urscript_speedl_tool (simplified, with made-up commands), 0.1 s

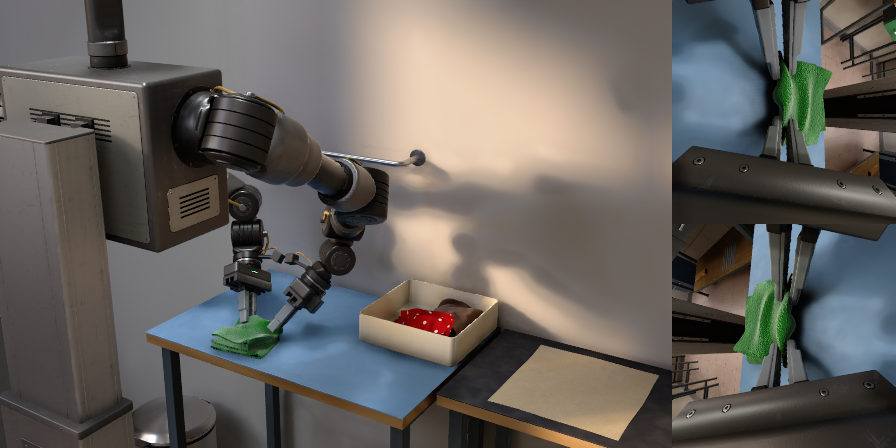R -142 807 1679, -67 72 -20, 24 46 85, 10. L -208 807 1722, 3 74 -68, -66 -49 -57, 9. Base. Camera 1640, 0 32 95, 100 1 0

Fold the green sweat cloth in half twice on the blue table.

right: speedl(in_tool([-0.002, 0.039, -0.024, -0.05, 0.00, -0.01]), a=5)
right: rq_move(238)
left: speedl(in_tool([-0.001, -0.040, -0.023, 0.04, 0.03, -0.01]), a=5)
left: rq_move(240)
set_base([0.000, 0.000, 0.00])
